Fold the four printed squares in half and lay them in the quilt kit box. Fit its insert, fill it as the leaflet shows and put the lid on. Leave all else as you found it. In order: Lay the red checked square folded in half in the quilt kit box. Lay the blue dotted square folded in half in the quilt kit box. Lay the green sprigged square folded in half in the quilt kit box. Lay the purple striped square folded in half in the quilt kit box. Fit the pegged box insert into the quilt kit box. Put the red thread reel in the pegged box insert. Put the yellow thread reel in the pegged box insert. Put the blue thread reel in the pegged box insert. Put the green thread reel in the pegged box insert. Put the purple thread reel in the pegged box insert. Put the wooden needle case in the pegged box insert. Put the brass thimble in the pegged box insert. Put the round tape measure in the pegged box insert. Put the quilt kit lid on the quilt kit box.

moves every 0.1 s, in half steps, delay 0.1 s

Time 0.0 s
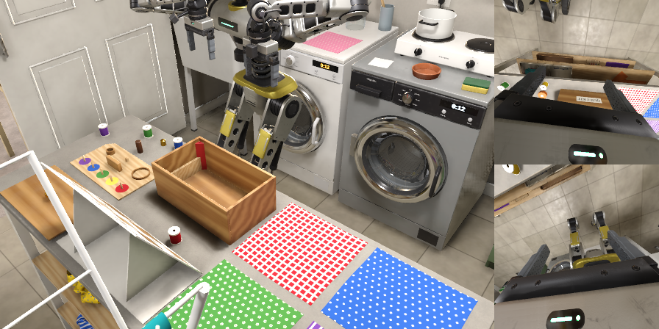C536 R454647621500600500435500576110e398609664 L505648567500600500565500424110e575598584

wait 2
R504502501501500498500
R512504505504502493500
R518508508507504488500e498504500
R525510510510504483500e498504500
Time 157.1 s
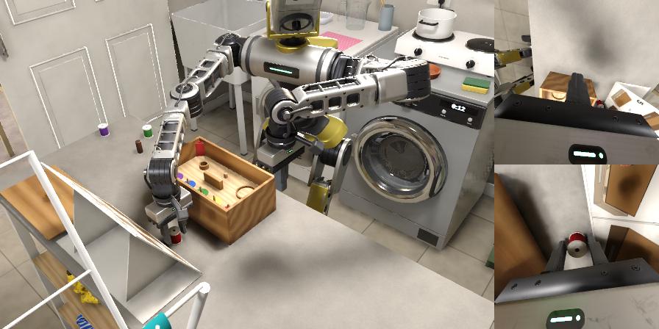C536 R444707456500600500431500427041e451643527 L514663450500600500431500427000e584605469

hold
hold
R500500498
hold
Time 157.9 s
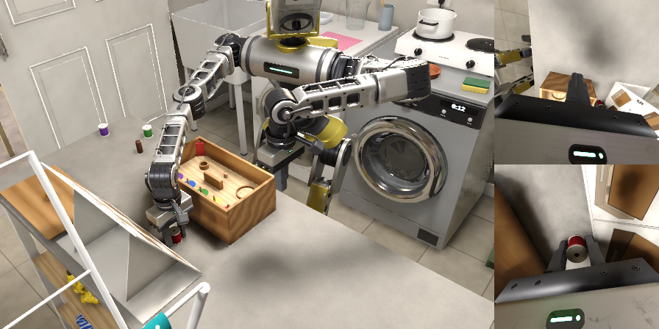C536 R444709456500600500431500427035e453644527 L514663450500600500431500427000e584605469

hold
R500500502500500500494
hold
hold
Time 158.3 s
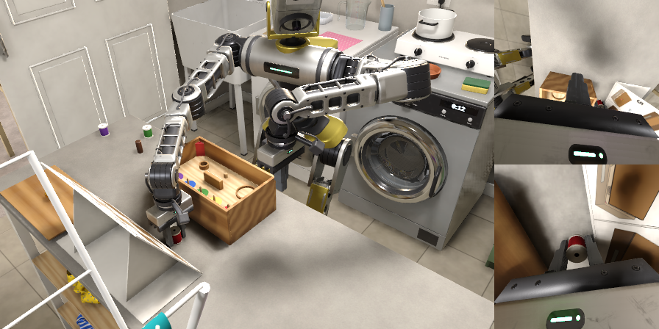C536 R444709456500600500431500427031e453644527 L514663450500600500431500427000e584605469

hold
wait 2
R500486498
R500470498
R502456501
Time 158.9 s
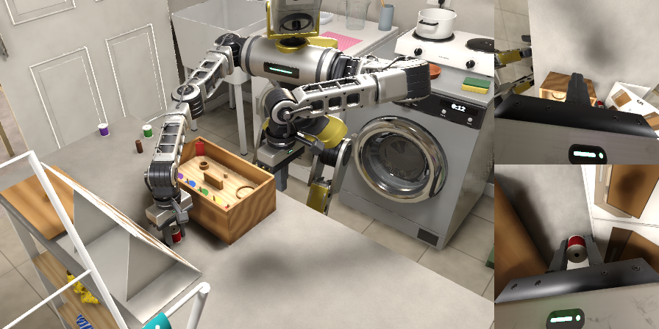C536 R444707456500600500431500427031e452644527 L514663450500600500431500427000e584605469

R503450503e477466508
R503438503
R503428505
R505426505
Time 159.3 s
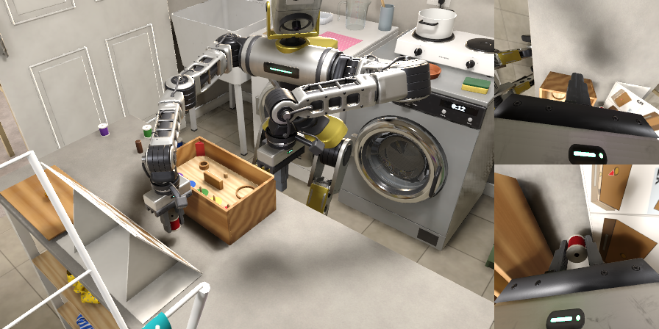C536 R445695456500600500431500427031e448637528 L514663450500600500431500427000e584605469

R505426505
R506428507
R512432507
R532454511
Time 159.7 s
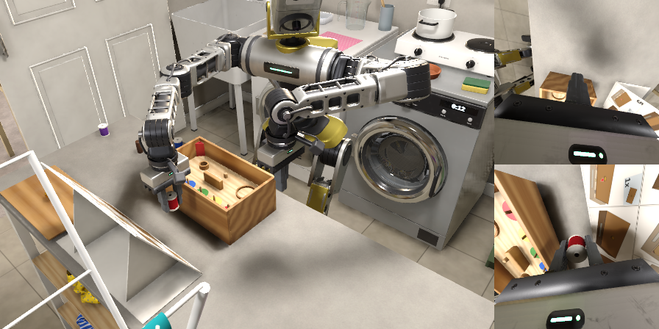C536 R446678458500600500431500427031e446629530 L514663450500600500431500427000e584605469

R553478513
R566494516e491488506
R570498517
R572500517
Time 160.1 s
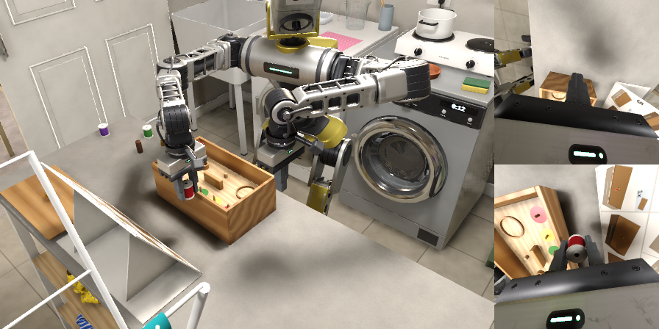C536 R458674461499600500431500427031e444625531 L514663450500600500431500427000e584605469

R572500517
R572500517
R568502516
R552508512
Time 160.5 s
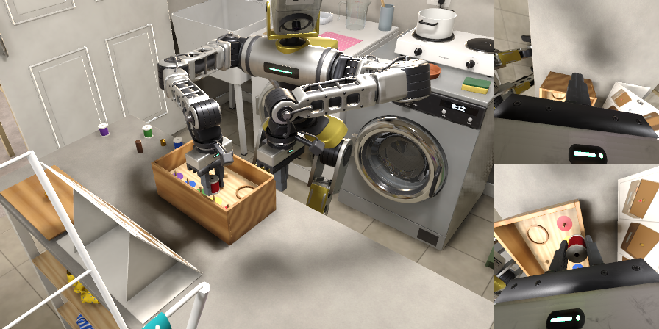C536 R474674465500600500431500427031e444624531 L514663450500600500431500427000e584605469

R533512506
R515518502
R507520502
R500514502
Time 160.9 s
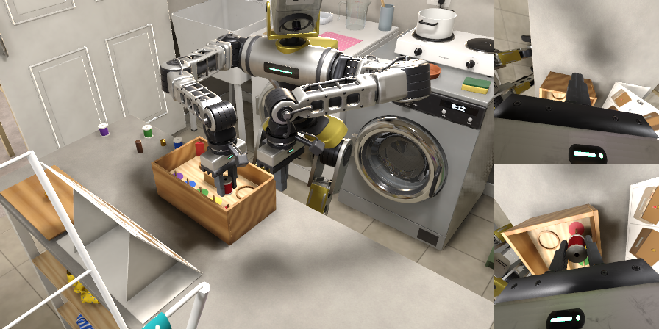C536 R480677466500600500431500427031e446626530 L514663450500600500431500427000e584605469

R498504500
hold
hold
R500512500e500498500
R500524500
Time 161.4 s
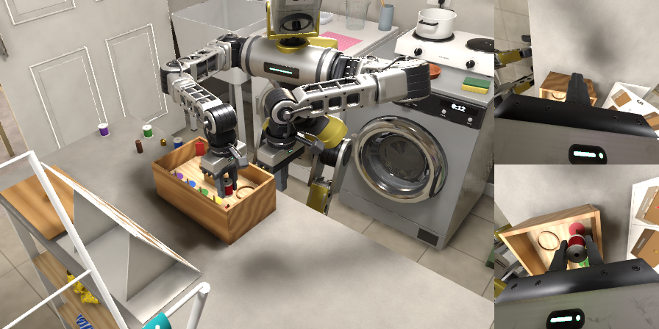C536 R480678466500600500431500427031e446627530 L514663450500600500431500427000e584605469

R500530498
R500532498
R500528500
R500520500
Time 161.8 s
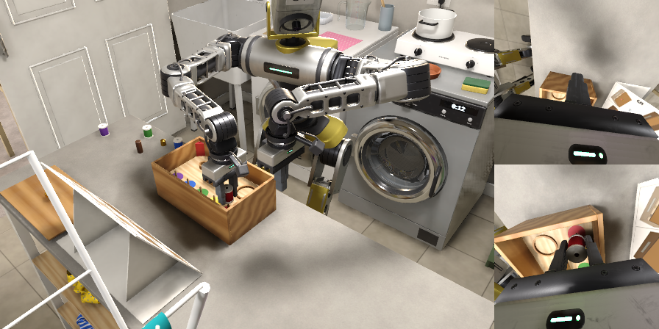C536 R480684466500600500431500427031e446629530 L514663450500600500431500427000e584605469

R500514500
R500512500
R500510500
R500508500
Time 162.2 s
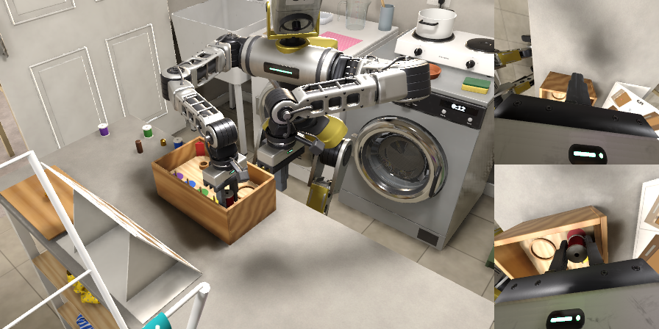C536 R480688466500600500431500427031e446631530 L514663450500600500431500427000e584605469

R500506500
hold
hold
hold
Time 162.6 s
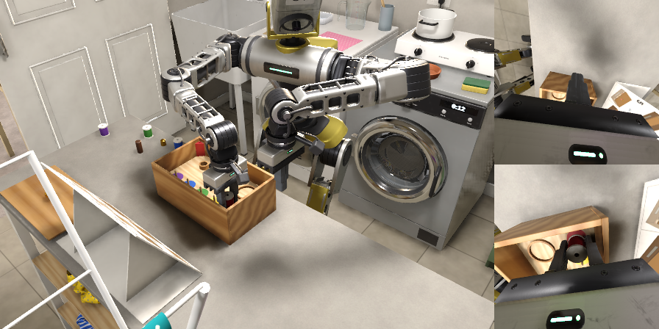C536 R480689466500600500431500427031e446632530 L514663450500600500431500427000e584605469

R500506500
R500512500
R500516500
R500516500
R500516500
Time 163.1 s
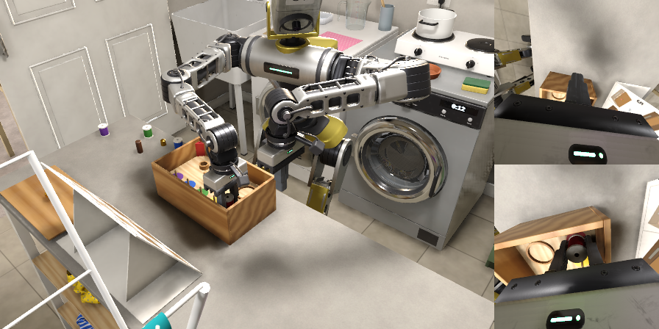C536 R480691466500600500431500427031e446633530 L514663450500600500431500427000e584605469

R500514500
hold
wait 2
R500504500
R500500500
